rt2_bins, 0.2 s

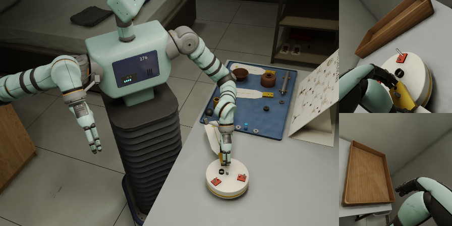R 471 -240 1282, 0 0 -100, 100 0 0, 81, tips 13 -10 103, 18 89 104, 3 90 105. L 419 219 885, -4 -7 -100, -96 28 2, 49, tips 13 -7 105, 17 -68 105, 3 -69 105. Base. Camera 1167 -215 1938, -71 21 -67, 37 92 -10

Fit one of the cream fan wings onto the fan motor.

0 128 128 128 128 128 128 0 128 128 128 128 128 128 128 128 128 128 128 126 127 124 130 145 128 128 128 128 128 128 128 128 128 128 128 128
